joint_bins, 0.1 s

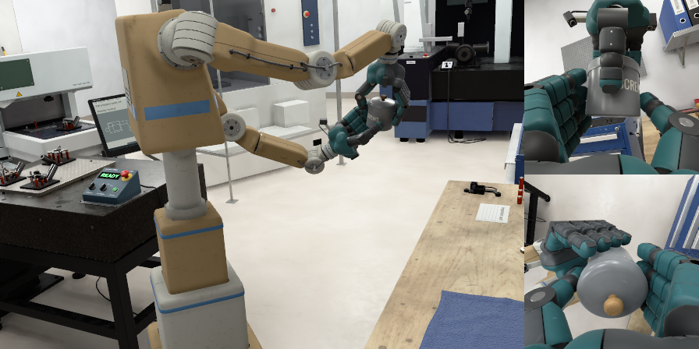R joints 70 -1 43 -154 99 -124, 688 24 219, 3 30 -95, 85 -52 -13, 76, tips 0 -53 180, 43 49 184, 14 49 184, -14 49 184, -43 49 184. L joints 28 -2 40 153 -64 -75, 680 40 188, 67 -51 54, -48 -85 -20, 78, tips 0 56 180, 43 -48 184, 14 -48 184, -14 -48 184, -43 -48 184. Torso joints 668. Camera -207 -1529 583, 28 91 -30, 95 -31 -8

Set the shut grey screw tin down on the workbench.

128 128 128 128 128 128 100 128 127 129 128 128 128 128 128 128 128 128 128 128 128 128 128 128 128 128 128 128 106 128 134 128 128 125 128 128 125 128 128 125 128 128 125 128 128
